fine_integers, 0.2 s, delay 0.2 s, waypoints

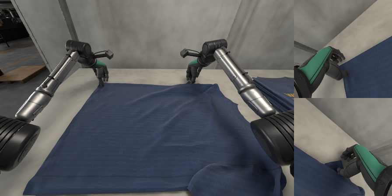R 800 -237 23, -1 -1 -100, 100 -2 -1, 38, tips 15 20 124, 21 73 125, 4 73 125, -12 73 122, -27 75 109. L 791 229 22, 0 0 -100, -100 2 0, 41, tips 15 -19 124, 21 -75 125, 4 -75 125, -12 -75 122, -27 -78 109. Base. Head 0 18. Camera 245 0 332, 79 0 -61, 0 -100 0
80042,-23704,2290,22460,21959,-131,3789,1460,2033,12427,2103,7316,12538,384,7329,12546,-1222,7324,12161,-2745,7529,10921,79116,22889,2188,-21943,22467,57,4141,1513,-1869,12437,2099,-7483,12547,366,-7537,12541,-1210,-7525,12168,-2745,-7759,10933,0,0,0,-15,3133

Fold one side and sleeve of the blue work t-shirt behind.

80102,-23652,1759,22446,21947,-87,3784,1472,2058,12467,2100,7320,12536,395,7270,12530,-1218,7281,12157,-2807,7358,10901,79181,22903,1667,-21941,22407,37,4114,1524,-1849,12438,2096,-7486,12545,369,-7541,12537,-1207,-7529,12164,-2739,-7775,10932,-10,-18,1,-15,3253
